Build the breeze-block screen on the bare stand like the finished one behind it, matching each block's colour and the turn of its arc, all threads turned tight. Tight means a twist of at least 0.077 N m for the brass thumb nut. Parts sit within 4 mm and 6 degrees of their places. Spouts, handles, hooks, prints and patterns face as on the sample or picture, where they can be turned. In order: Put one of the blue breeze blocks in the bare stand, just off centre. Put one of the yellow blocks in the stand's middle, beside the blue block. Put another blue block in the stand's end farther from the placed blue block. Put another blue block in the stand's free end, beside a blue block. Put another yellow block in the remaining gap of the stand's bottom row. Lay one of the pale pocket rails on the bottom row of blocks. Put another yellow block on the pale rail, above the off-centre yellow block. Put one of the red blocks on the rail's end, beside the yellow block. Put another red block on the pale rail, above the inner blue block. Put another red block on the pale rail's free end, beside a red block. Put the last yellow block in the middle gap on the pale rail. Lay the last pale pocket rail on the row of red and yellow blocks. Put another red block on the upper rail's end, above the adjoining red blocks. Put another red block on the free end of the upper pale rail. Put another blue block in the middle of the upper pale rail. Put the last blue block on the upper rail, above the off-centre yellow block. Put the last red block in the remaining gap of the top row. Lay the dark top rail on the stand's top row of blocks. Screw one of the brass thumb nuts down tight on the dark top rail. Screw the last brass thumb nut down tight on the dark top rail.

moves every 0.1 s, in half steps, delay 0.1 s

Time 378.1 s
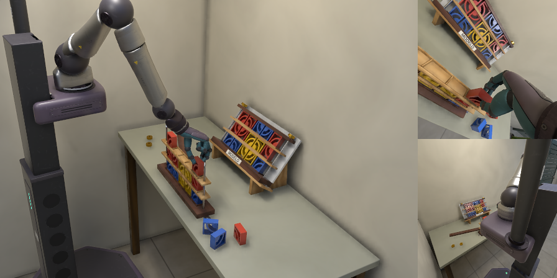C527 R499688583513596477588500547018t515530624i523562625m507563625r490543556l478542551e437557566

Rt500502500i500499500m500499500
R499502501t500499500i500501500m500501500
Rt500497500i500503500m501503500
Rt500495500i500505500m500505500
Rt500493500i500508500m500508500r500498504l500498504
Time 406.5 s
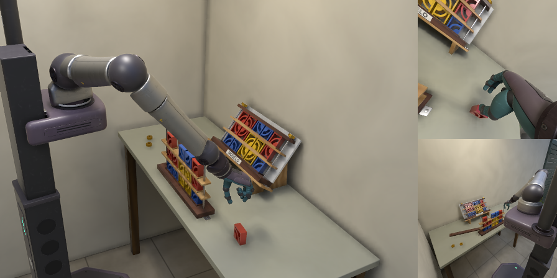C527 R534706545505600498592496538034t514522624i524571625m506572625r490541566l479539559e452586516

R518570438504502501500
R511554464504502501500
R505532486
R501514496
hold
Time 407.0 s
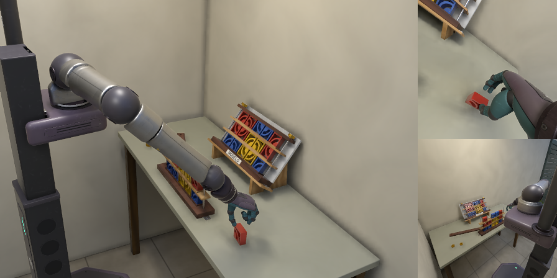C527 R537718535503600502593496537034t514522624i524571625m506572625r490541566l479539559e448606509

hold
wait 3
R499504501
R499512501
R499524501499500499500
R497530500t501505501i500496501m500495500
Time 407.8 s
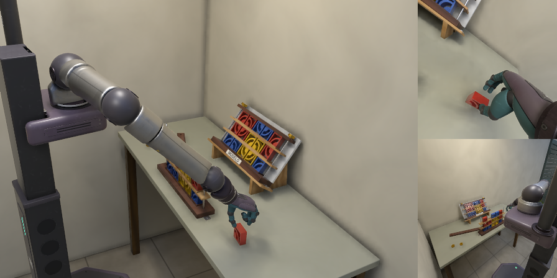C527 R537719535503600502593496537034t514522624i524571625m506572625r490541566l479539559e448608509

R497530500t501509501
R497522500t501504500i500495500m500495500
R499512501t500505500i500494500m500495500
R499506501t500503499i500496499m500498499
Rt500508498i499496499m500497499r500500498l500500498
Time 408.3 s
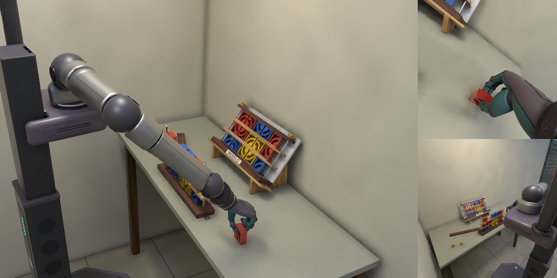C527 R537725535504600501593496537022t515528625i524566626m506566625r490541566l479539559e448613510

Rt501512496i499495498m500496498r500500497
Rt501511497l501500497
Ri499494498m499495498r500500497
Rt501509498r500500497l501501498
Rl501501498
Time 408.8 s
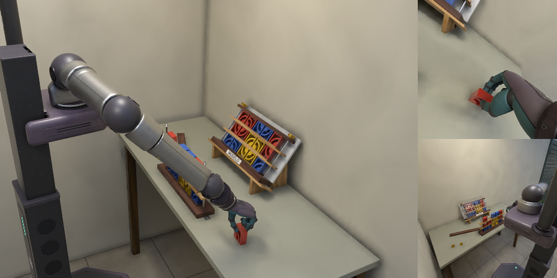C527 R537725535504600501593496537018t515531624i524564625m506565625r490541562l479539556e448613510

R497492500r500501497l500500498
R497482500i500495499m500496499l500500498
R496468504
R495456514r500501497l500501498
R489444536
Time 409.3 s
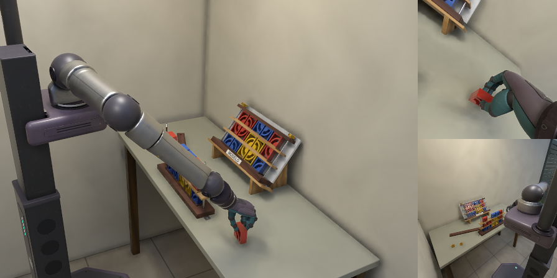C527 R537723535504600501593496537018t515531624i524564625m506564625r490541559l479540553e448611509

R484430563
R477420586500498500500r500501499l500501499
R471414602
R464416607
R460418612501498501500
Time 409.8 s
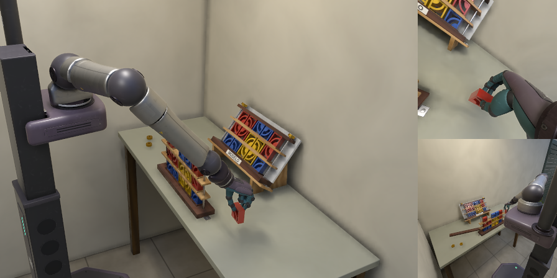C527 R534709548504600501592496538018t515531624i524564625m506564625r490543556l478542551e452593515

R454422612501496501500
R452424612
R444428611499496501500
R440430610
R431432608500496500500
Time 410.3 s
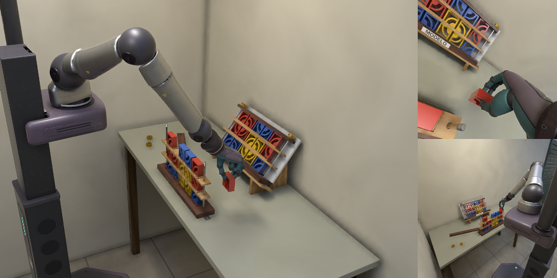C527 R526693571504600501592496540018t515531624i524564625m506564625r490543556l478542551e457570530

R425434602500496500500
R418434598500496500500e478420579
R414434594500496500500e469420580
R408438592500496500500e462424579
R405442589500496500500e457428582
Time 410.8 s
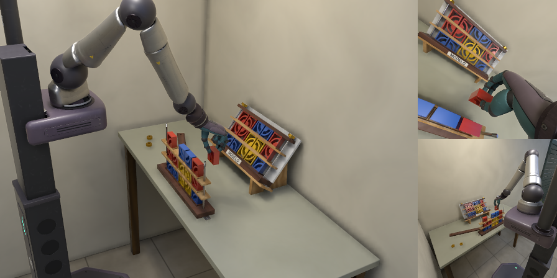C527 R511679593504600501591496542018t515531624i524564625m506564625r490543556l478542551e455551549

R400448588500496500500e455436583
R398456588500496500500e457442582
R396470587
R400488583501496501500
R415506569
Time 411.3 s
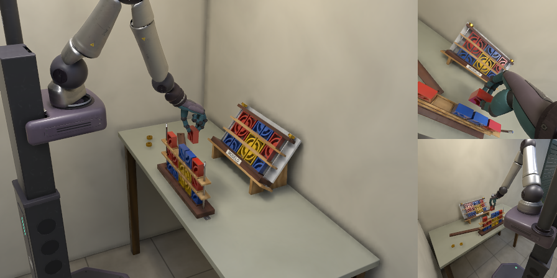C527 R491669612504600501590496544018t515531624i524564625m506564625r490543556l478542551e446538566

R436522551501496501500
R459526531
R480520514
R492510503
hold
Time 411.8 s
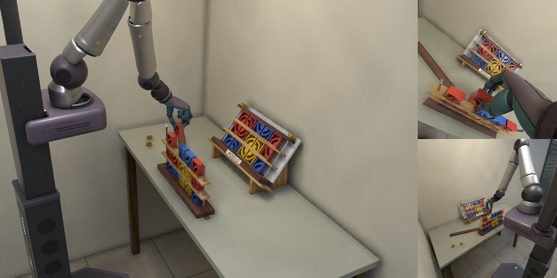C527 R479672623504600502589496546018t515531624i524564625m506564625r490543556l478542551e449539576

hold
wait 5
R500500497
hold
hold
hold
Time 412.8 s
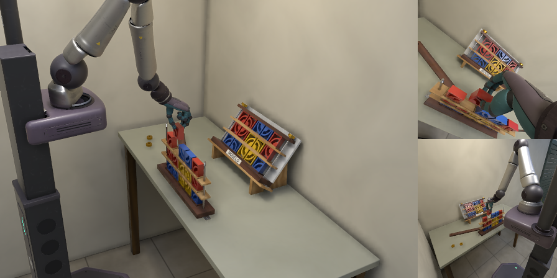C527 R479673623503600502589496546018t515531624i524564625m506564625r490543556l478542551e450540576

hold
R497506497
R496518496499502499500
R496538496
R497556497
R499562499500502500500
R499558499
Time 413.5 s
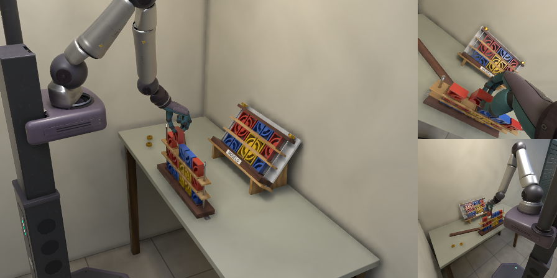C527 R478678622504600501589496545018t515531624i524564625m506564625r490543556l478542551e455545577

R497544497e541550499
R496530499e530536497
R499520499
R499514499
R499512499
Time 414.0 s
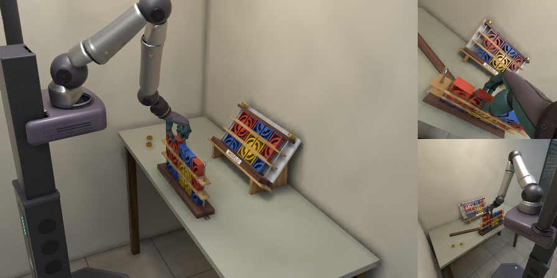C527 R478688622504600501589496545018t515531624i524564625m506564625r490543556l478542551e464555577

R499508499t500507498i499496499m500497499
Rt500502500i500498500m500499500
R499502499t500499500i500501500m500501500
Rt500497500i500503500m500503500
Rt500495500i500506500m500505500
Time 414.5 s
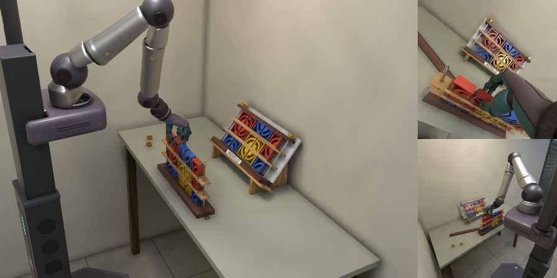C527 R478689622504600501589496545020t515530624i524564626m506565625r490543556l478542551e465557577

R499500499t500492500i500507500m500507500r500499502l501498502
Rt500494500i500505500m500504500r500498506l500499503
Rt500497500i500502500r500499504l501498506
Rr500499503
R497494500r500500502l500500503
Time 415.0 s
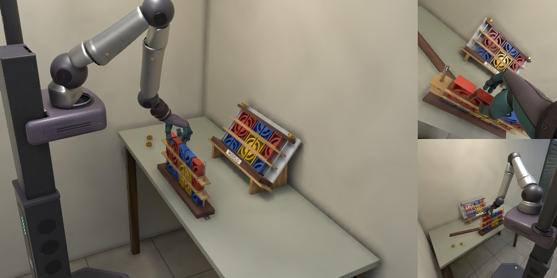C527 R478690622504600501589496545034t515522624i524572625m506572625r490541561l478540554e466557577

R495482503500502500500l500500502
R495466512500506500500r500500502l500500502
R496452526499510501500r500500502
R504450546499514501500r500500502
R513456570499516501500r500500502
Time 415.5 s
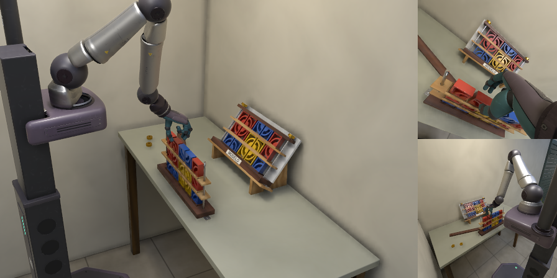C527 R478685624504600501591496542034t515522624i524572625m506572625r490541563l478539559e462553579

R521472591500516503500t500492500i500507500m500508500
R528492607501516501500r500499501e484504587
R527518612501516501500i500506500e504532592
R519542611500514500500e518556594
R509566604499514501500e527576596
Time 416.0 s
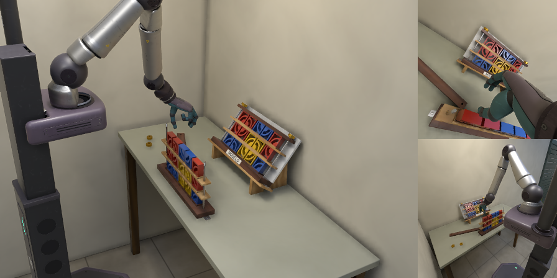C527 R483681643502600501595498532048t515515624i524578625m506579625r490540566l478539559e456549596

R499582598499512501500
R492594594500512500500
R486600592500510500500
R484602590500510500500
R484602590500510500500
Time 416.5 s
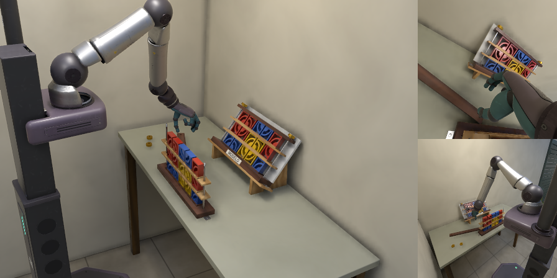C527 R483698664501600500597499523050t515514624i524579625m506579625r490540566l478539559e462567616

R485602586501512501500e497616572
R488604577501512501500
R491598559501510501500
R492584539501508499500
R496560520501506499500
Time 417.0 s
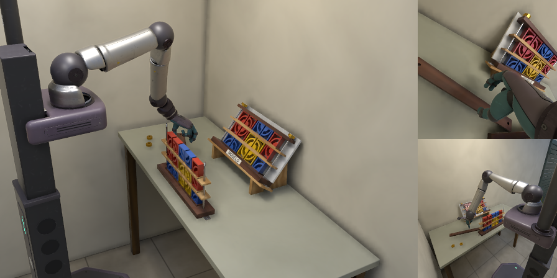C527 R481720681500600499599500515050t515514624i524579625m506580625r490540566l478539559e461591631

R499534507
R500514500
R500504497
hold
hold
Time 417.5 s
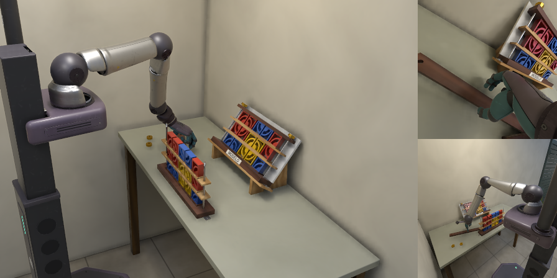C527 R481728684500600500599500512050t515514624i524579625m506579625r490540566l478539559e460599635

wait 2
R500504497
R501512499
R501524499
R499530499t500506500i500495500m500495500
R499528499
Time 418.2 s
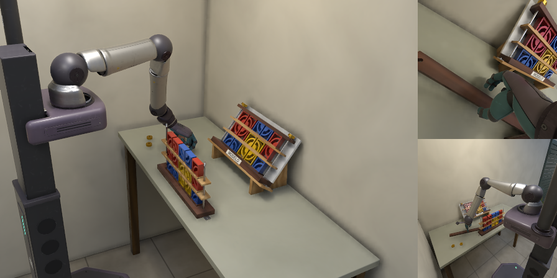C527 R481731684500600500599500513050t515514624i524579625m506579625r490540566l478539559e460601635

R499520499501502501500i500495500m500495500
R500514497t500504500i500495500m500495500
Rt500504500i500495500m500495500
R500502497500500500500t500504500i500495500m500495500
Rt500499500i500499500m500495500
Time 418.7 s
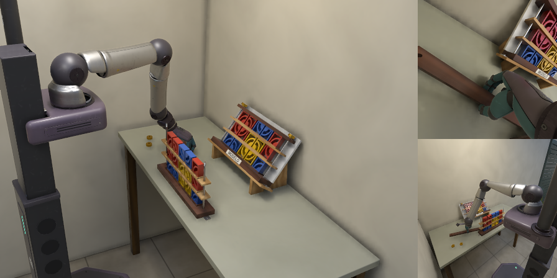C527 R481734685500600500599500512035t515521625i524570626m506571625r490540566l478539559e459605636

Rt501508498i499496499m500497499
Rt502518496i499491498m500493498r500500497l501500498
Rt502526493i498488497m500490496
Rr500500497l501500497
R500494497t502525493i498487497m500488496r500500497
R500484497r500500497l500500498
R500468497r500500497l500500498
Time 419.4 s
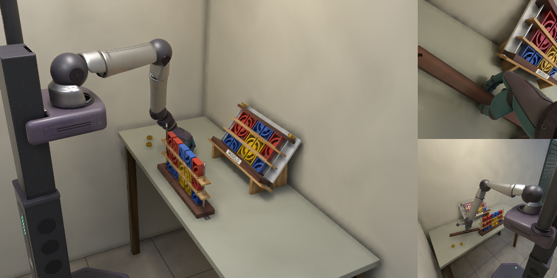C527 R481734684500600500599500512032t515523624i523570625m506570625r490540562l479540556e459605636

R501446499
R502432491500498500500m499489496r500501497l500501498
R507424480500492500500
R512418460500486500500
R518408438500480500500r499501498l500501498e523406441
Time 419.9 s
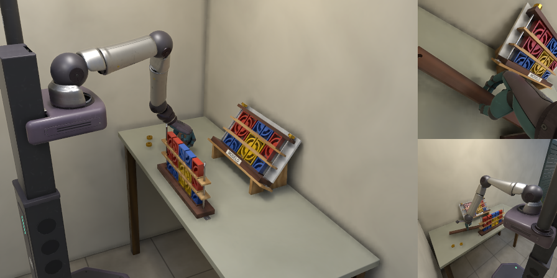C527 R481725684500600500599500513032t515523624i523569626m506570625r491540558l479540553e460596634

R519404418500478500500
R520404405500478500500
R518406398500478500500r500502499
R516408394500480500500
R515410393500482500500
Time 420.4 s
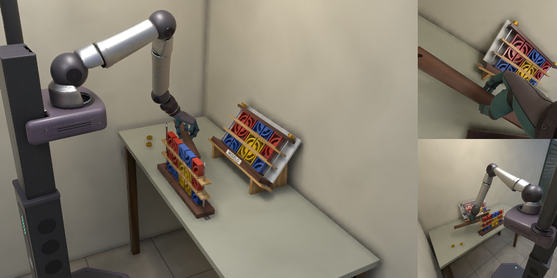C527 R485706668500600500596500528032t515523624i523570626m506570625r490542556l478541551e464575619

R512412393500486500500
R510414392499488501500e482412393
R508414392499488501500e472414393
R505414392499488501500e461416390
R503414391500488500500e447416394
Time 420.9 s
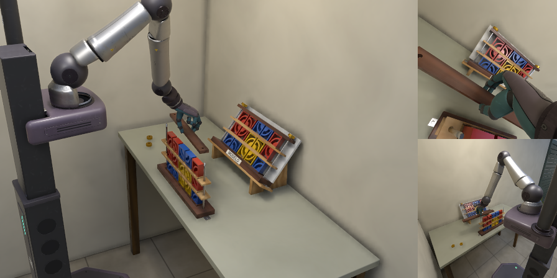C527 R487688646500600500592500538032t515523624i523570626m506570625r490543556l478541551e461555597

R499422390501490501500
R496430387501492501500
R493450387500494500500
R492472391
R490496408500498500500
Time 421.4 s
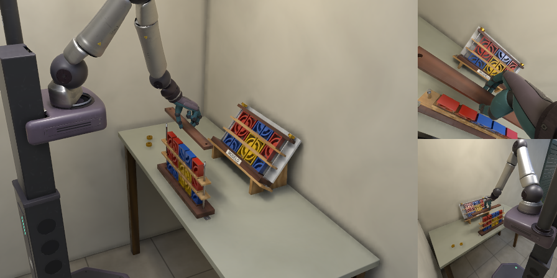C527 R487672623500600500589500545032t515523624i523570626m506570625r490543556l478541551e449540575

R493514432500498500500
R495520458
R496516478
R498508490
hold
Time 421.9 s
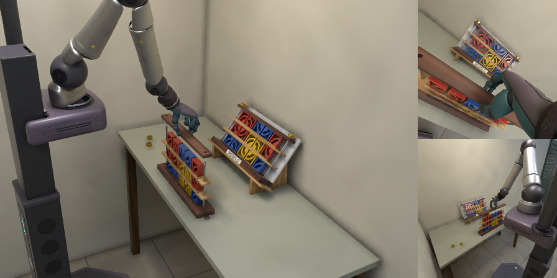C527 R485674609500600500589500546032t515523624i523570626m506570625r490543556l478541551e449541562

R499500499
hold
hold
hold
R497504500497498500500
R497512503
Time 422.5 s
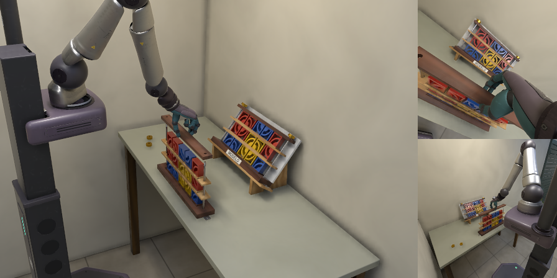C527 R485674609500600500589500546032t515523624i523570626m506570625r490543556l478541551e449542562

R497520503496498499500
R496522502497500497500
R497516500t501524493i500487497
R499510499499500499500
hold
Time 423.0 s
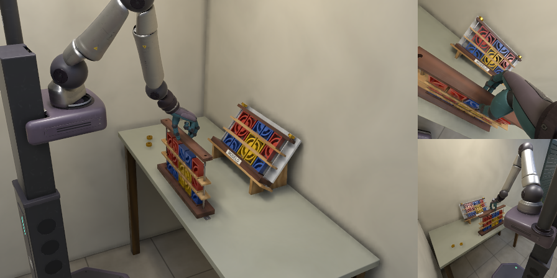C527 R485678610501600498588500547032t515523624i524569626m506570625r490543556l478541551e453544564

hold
R497498500
hold
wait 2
R497500497
R497502497503500500500
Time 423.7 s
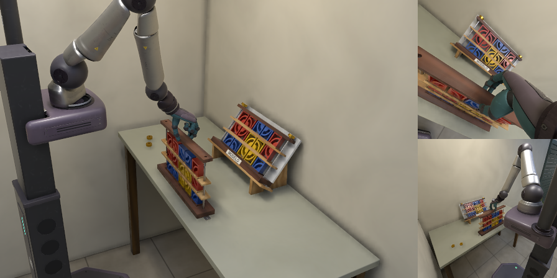C527 R485679610501600497588501547032t515523624i525569626m506570625r490543556l478541551e454545564

R497506497
R499508499504502501500
R500508497
R499506499504500501500
hold
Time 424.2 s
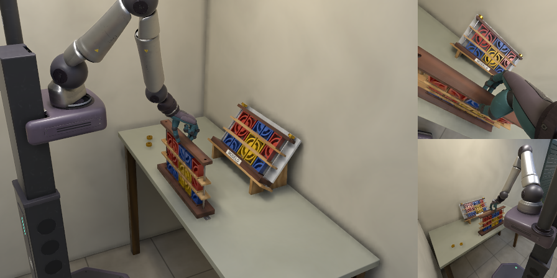C527 R485680609500600499589500546032t515523624i525569626m506570625r490543556l478541551e455547562

hold
R499498499500500500500
hold
hold
hold
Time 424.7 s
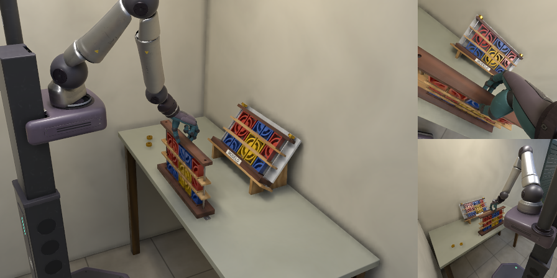C527 R485681609500600500589500546032t515523624i525569626m506570625r490543556l478541551e456548561

R499508499
R499518499t502524493i498487496
R499524499
R499520499500500500500
R497514497
R496510499t502519496i498491498m499491497
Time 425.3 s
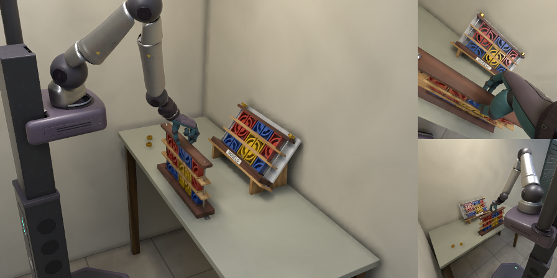C527 R485684609500600500589500546032t515522624i525569625m506570625r490543556l478541551e459551561

Rt501506499i499497499m500497499
R497506500t500499500i500501500m500501500
Rt500497500i501503500m500503500
Rt500495500i501505500m500505500
R497502497t500491500i500510500m500510500r500498504l500499502
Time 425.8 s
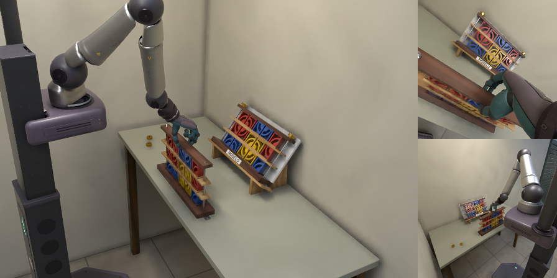C527 R485685609500600500589500546036t515520624i524571625m506571625r490543556l478541551e460552561

Rt500494500i499508500m500507500r500499504l500498505
Ri499504500r500498507l500499504
hold
R497496500t501501500r500500504l501500502
R499494499500498500500r500500502e495496493
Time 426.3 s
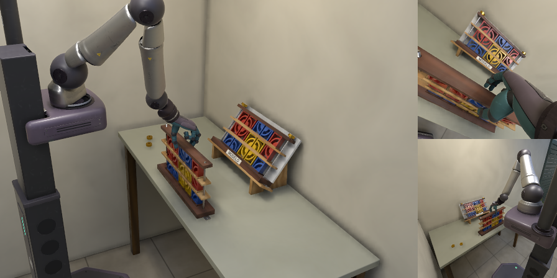C527 R485686609500600500589500546051t514513624i524580625m506580625r490540562l478540556e460553560

R499492499t500506500i500495500m500496500r500500503l501499504e494496492
hold
Rt500505500i500495500m500495500
Rt500504500i500495500m500496500
Rt500504500i500495500m500496500
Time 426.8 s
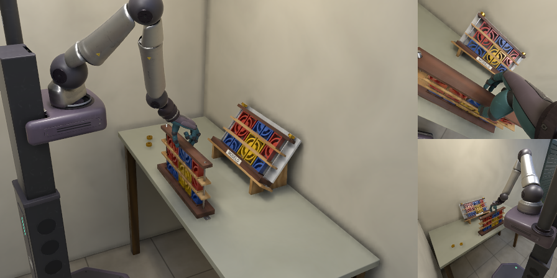C527 R485685609500600500588500547041t515519624i524575625m506576625r490540566l479539560e459552560

Ri500495500m500496500
Rt500501500i500498500m500496500
Rt500499500i499500500m500496500
Rt500503500i499498500m501500500
Rt501509498i499496499m500499499r500500498l500500499
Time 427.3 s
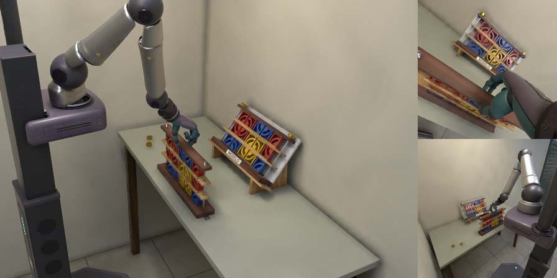C527 R485685609500600500589500547036t515520625i524571626m506571625r490540566l479539560e459552559

Rt501513498i500494499m500497499r500500497l500500497
Ri500494499m499496499l501500497
Rt501512498i500492499m500494499r500500497
R496498499r500500497l501501497
hold
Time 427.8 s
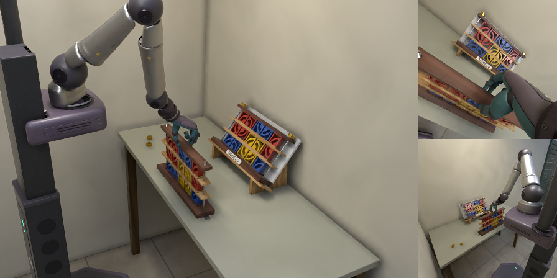C527 R485685609500600500589500547033t515522624i524570626m506571625r490540563l479539557e459552559

R494500500i499493498r500500497l500500498
R496504499t500506499i499496499m500498499r500500499
R497506500t499500500i500501500m499500500r500500501l500500501
Rt500498500i500502500m500502500l500500502
R499506499t500496500i500504500m500504500
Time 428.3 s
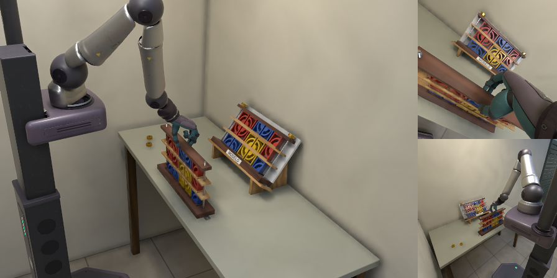C527 R485685609500600500589500547034t515521625i524570626m506571625r490540560l479539554e459552559

Rt500491500i500511500m500510500r500500502l500500502
Rt500493500i500509500m500508500
Rt500496500i500505500m500505500r500500502l500500502
Rr500500502l500500502
R496496499r500500502
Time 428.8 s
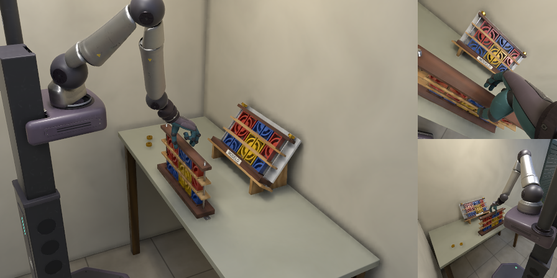C527 R485686609500600500588500547052t515513625i524581626m506580625r490540564l479539558e460553559

R496488499r500500502
R497476500l500500501
R496464502
R493458507500498500500
R483456525500492500500
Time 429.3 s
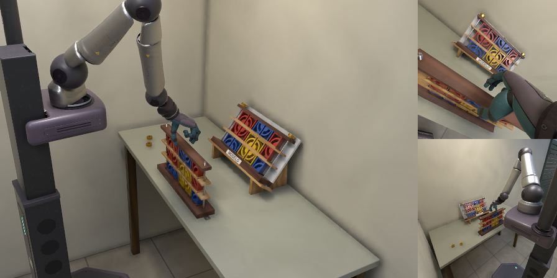C527 R485682609500600500589500546052t515513625i524580626m506580625r490540566l478539559e458550560

R472458547500488500500t500505500i500495500m500495500
R455460575500480500500t500504500i500497500m500498500
R442466598500476500500t500504500i500495500m500496500
R433476615500472500500t500504499i500497499e489482579
R429486619500470500500t500500499i500498500m500499500
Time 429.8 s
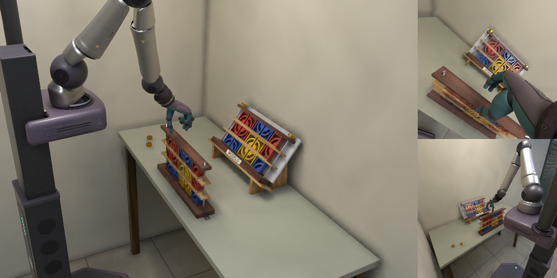C527 R478674623500600500583500556044t515517625i524576626m506577625r490540566l478539559e451542569

R429498619500468500500t500504499i500497499m500498499
R431508618500468500500t500500501i500501500m500499500
R432520619500468500500t500500501i500501500
R435530619501470499500e523540595
R439540617501470499500e530554593
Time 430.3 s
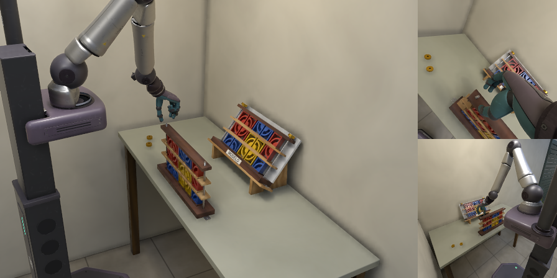C527 R464675648500600499568500574041t515519625i524575625m506575625r490540566l478539559e452543588

R442550614501468499500
R447558611500468500500
R451566609500468500500
R455572608501468501500
R457576606503466500500
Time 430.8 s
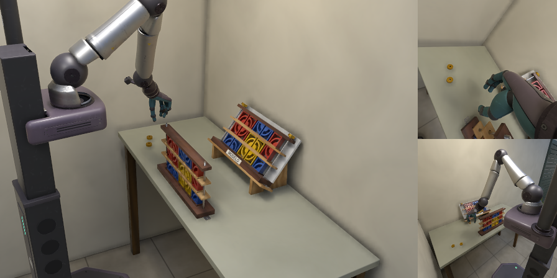C527 R453687672500600499549500587041t515519625i524575625m506575625r490540566l478539559e457555608

R458578605503468500500
R459580603501468499500e502594582
R459580603500468500500e493594580
R462580603500468500500
R462580603501468499500
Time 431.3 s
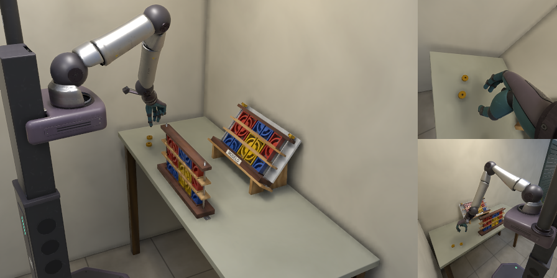C527 R445704695500600499527501596041t515519625i524575625m506575625r490540566l478539559e459574626

R462582600503468500500
R464582591503466500500
R468582578501466501500
R478572555501470499500
R486558533501474499500
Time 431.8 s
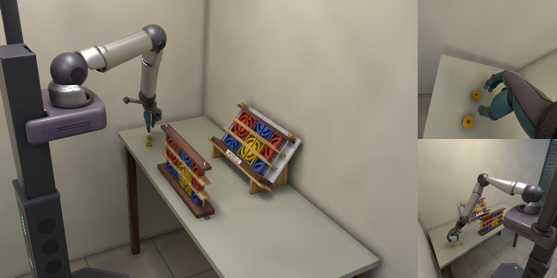C527 R438721715500600500504500600041t515519625i524575625m506575625r490540566l478539559e454594640

R492534515
R499516504501490501500
R500504500
hold
hold
